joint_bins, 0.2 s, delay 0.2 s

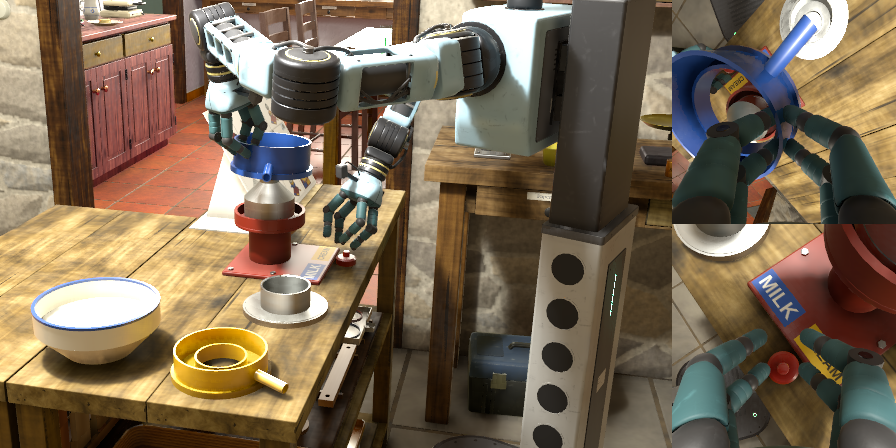R joints 82 11 -119 107 -132 35 -48, 343 120 60, 13 53 -84, 97 -24 1, 28, tips 18 -23 131, 19 22 131, -19 22 131, -19 -22 131. L joints 79 76 -70 107 -77 96 107, 425 323 267, -6 -23 -97, 25 94 -24, 0, tips 19 5 129, 19 -7 131, -19 -7 131, -19 6 130. Torso joints 693. Base. Camera -511 1436 631, 52 -79 -33, -83 -56 2

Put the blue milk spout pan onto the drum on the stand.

128 128 128 128 128 128 128 65 128 128 128 128 128 128 128 128 128 128 128 128 130 123 120 137 116 115 174 0 127 129 129 128 128 127 128 129 127 128 128 128 128 128 128 128
